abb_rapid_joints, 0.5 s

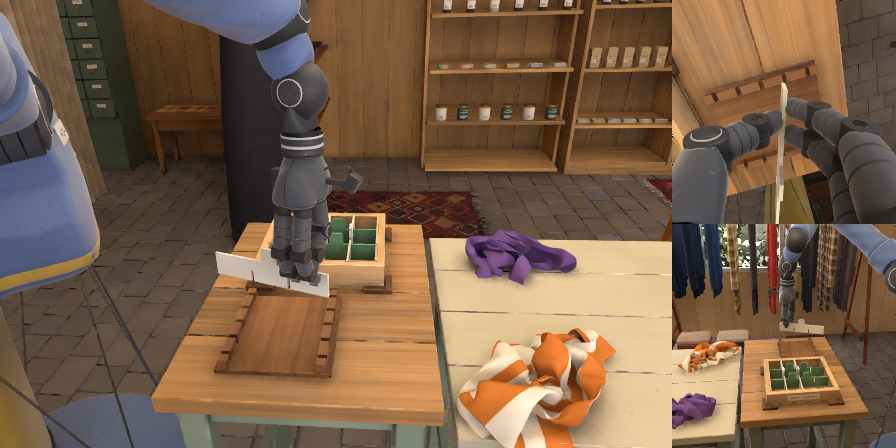R joints 4 123 -9 133 -69 20 -85, 433 -571 144, -6 -7 -100, -79 -61 9, 0, tips 0 -11 176, 15 9 177, -15 9 178. Torso joints 553. Camera 159 -1190 549, 42 80 -44, 88 -48 -3
MoveAbsJ [4.0,123.1,-8.9,133.3,-69.2,19.7,-85.3], vmax, fine, tool0;
g_MoveTo 0.0;
Set_thumb [0.0,-11.5,175.9];
Set_index [15.2,8.8,177.5];
Set_middle [-15.2,8.9,177.7];
Set_torso [552.6];

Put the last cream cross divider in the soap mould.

MoveAbsJ [-9.9,124.9,7.9,135.3,-65.5,24.1,-39.6], vmax, fine, tool0;
Set_thumb [0.0,10.2,164.6];
Set_index [15.2,-8.9,169.5];
Set_middle [-15.2,-8.0,169.7];
